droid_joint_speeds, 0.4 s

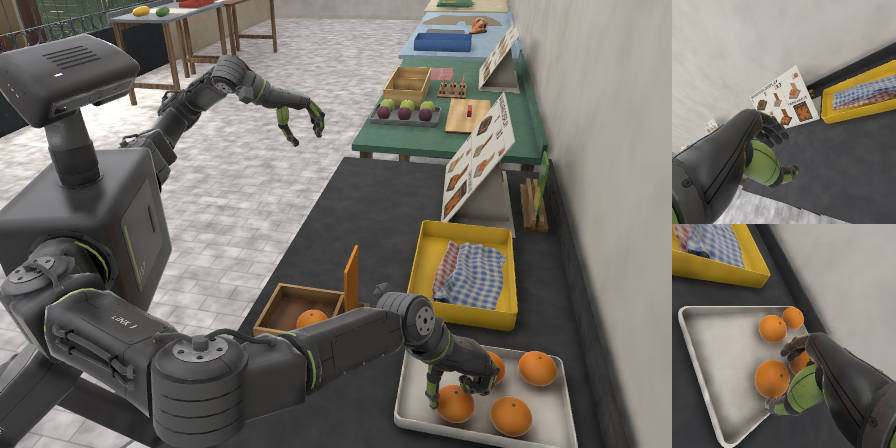R joints 100 43 -111 84 -104 44 -149, 620 -225 57, 3 -7 -100, 95 32 1, 70, tips 15 5 125, 24 90 126, 6 90 125, -10 40 65, -21 39 59. L joints 113 89 -74 134 73 -85 52, 392 357 285, 30 6 -95, -94 -16 -31, 42, tips 15 -18 125, 21 -75 125, 4 -75 125, -12 -75 121, -28 -78 109. Torso joints 327. Base. Camera 407 -777 711, 4 86 -51, 100 -6 -2

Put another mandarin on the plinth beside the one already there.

[-0.07, -0.01, -0.02, -0.01, -0.08, -0.06, 0.05, 0.40, 0.000, 0.007, 0.000, 0.000, -0.013, 0.000, 0.000, -0.016, 0.000, -0.002, 0.000, 0.000, 0.000, 0.000, 0.000, 0.00, 0.00, 0.00, 0.00, 0.00, 0.00, 0.00, 0.57, 0.000, 0.000, 0.000, 0.000, 0.000, 0.000, 0.000, 0.000, 0.000, 0.000, 0.000, 0.000, 0.000, 0.000, 0.000, 0.000, 0.000, 0.000, 0.000]
